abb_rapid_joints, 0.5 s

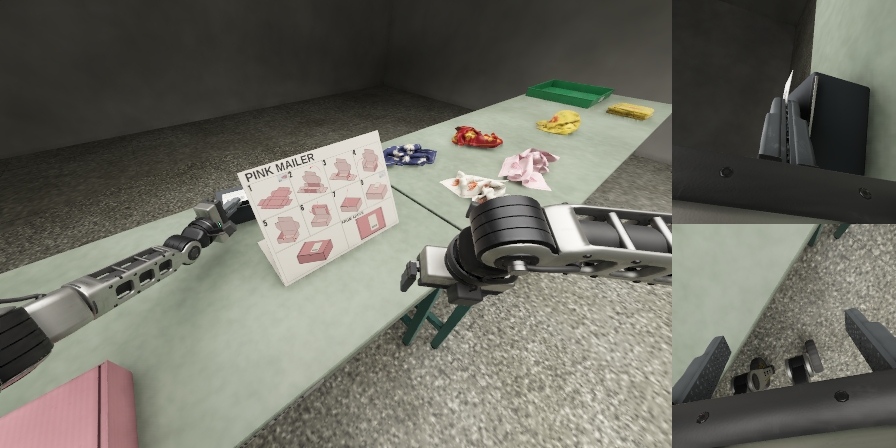R joints 76 56 -85 138 -117 91 -90, 346 -182 163, 27 -4 -96, -14 -99 0, 106. L joints 43 42 -62 60 61 18 -84, 674 299 105, 96 -27 -8, -9 -5 -99, 0. Torso joints 452. Base. Head 0 43. Camera 123 0 530, 73 0 -68, 0 -100 0
T_ROB_R: MoveAbsJ [75.8,55.8,-85.5,138.0,-116.8,90.8,-90.3], vmax, fine, tool0;
T_ROB_R: g_MoveTo 106.3;
T_ROB_L: MoveAbsJ [42.5,41.6,-62.3,59.9,60.8,17.9,-83.6], vmax, fine, tool0;
T_ROB_L: g_MoveTo 0.2;
Set_torso [451.9];
Set_base [0.0,0.0,0.0];
Set_head [0.0,43.0];

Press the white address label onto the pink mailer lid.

T_ROB_L: MoveAbsJ [40.4,43.6,-51.4,68.8,65.0,4.6,-90.1], vmax, fine, tool0;
T_ROB_L: g_MoveTo 0.0;
Set_base [-0.1,0.0,0.0];
Set_head [0.1,42.9];
